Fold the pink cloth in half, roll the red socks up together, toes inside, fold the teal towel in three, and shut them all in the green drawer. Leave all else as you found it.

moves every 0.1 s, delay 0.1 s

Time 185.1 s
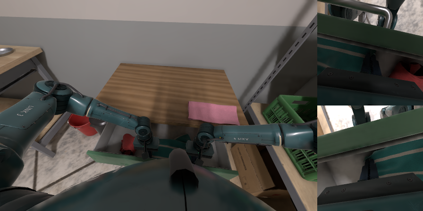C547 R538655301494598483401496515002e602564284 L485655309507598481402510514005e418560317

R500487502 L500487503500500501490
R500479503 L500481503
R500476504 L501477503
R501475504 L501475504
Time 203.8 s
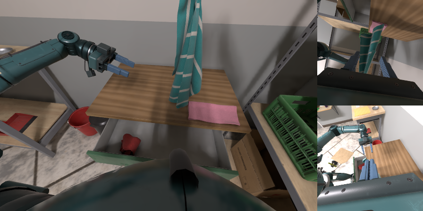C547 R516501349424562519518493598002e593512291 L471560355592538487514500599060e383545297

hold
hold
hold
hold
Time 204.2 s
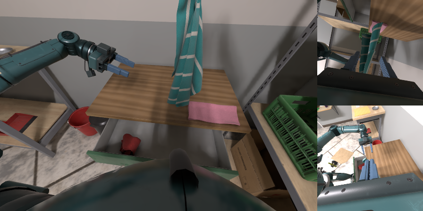C547 R516501349424562519518493598002e593513291 L471560355592538487514500599060e383545297

hold
hold
hold
hold
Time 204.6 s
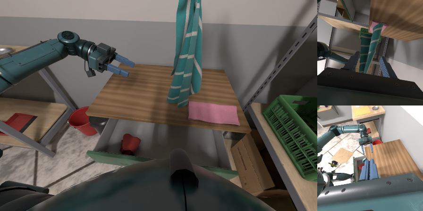C547 R516501349424562519518493598002e593513291 L471560355592538487514500599060e383545297

hold
hold
hold
hold
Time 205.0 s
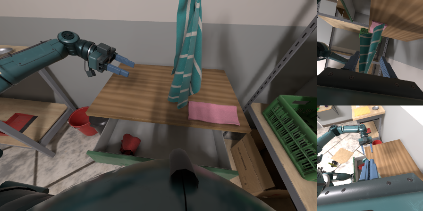C547 R516501349424562519518493598002e593513291 L471560355592538487514500599060e383545297

hold
hold
hold
hold
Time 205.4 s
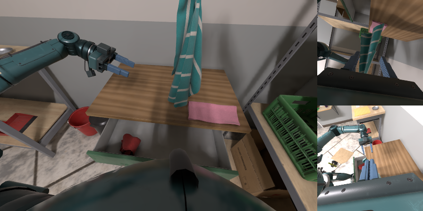C547 R516501349424562519518493598002e593513291 L471560355592538487514500599060e383545297

hold
hold
hold
hold
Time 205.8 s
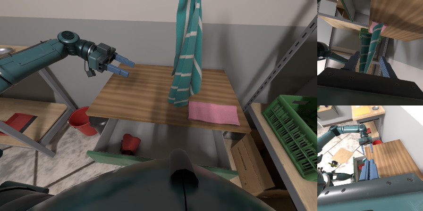C547 R516501349424562519518493598002e593513291 L471560355592538487514500599060e383545297

hold
hold
hold
hold
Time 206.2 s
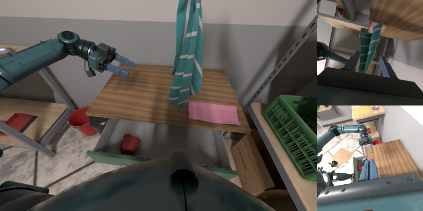C547 R516501349424562519518493598002e593513291 L471560355592538487514500599060e383545297

hold
hold
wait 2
Le502509501
Le503517500
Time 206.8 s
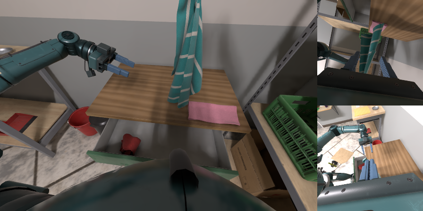C547 R516501349424562519518493598002e593513291 L471560355592538487514500599060e383547297

Le504519500
Le506518502
Le507519502
R500500500 Le508519502
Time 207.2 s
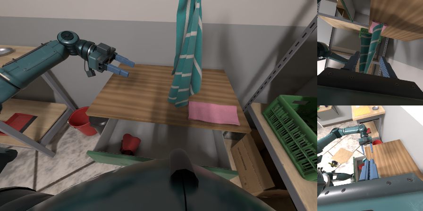C547 R516501349424562519518493598002e593512291 L471560355592538486515500599060e385555298

Le509520502
L500500501e510520502
Le511520502
L500500500501500500470e513520503
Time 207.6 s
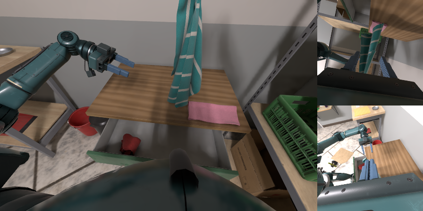C547 R516501349424562519518493598002e593512291 L471560356592538486515500599060e390564298

L503500498501497500500e509519498
L509499495500492500500e500514492
L517497491500485499500
L525496487501477497500
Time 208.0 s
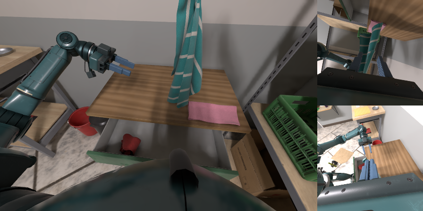C547 R516501349424562519518493598002e593512291 L473559354593537494506500600034e390570295

L530495484501473496500
L531496484501472496500
L530498489501475496500
L527500496501480496500
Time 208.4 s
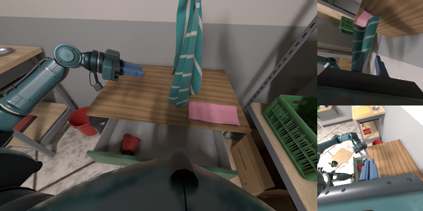C547 R515501349424562519518493598002e593512291 L486558348589533531467499595030e383569287

L525502502501484497500
L524504507501487498500
L523505509501488498500
L521505510500489498500
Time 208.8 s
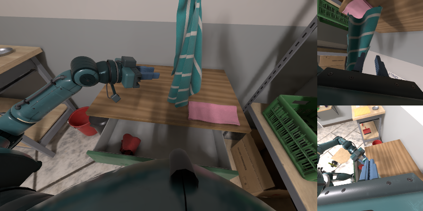C547 R515501349424562519518493598002e593512291 L497559349581529551447499585030e392576292

L517504508500491499500
L512504506501493500500
L507502503501495500500
hold
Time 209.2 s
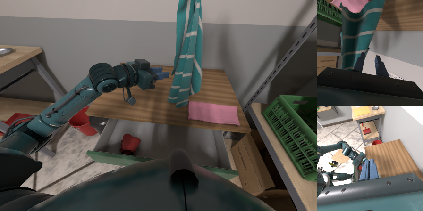C547 R515501349424562519518493598002e593512291 L504561352575528560437500578030e401583295

hold
hold
L500502500500498500500
L501502500500494500500
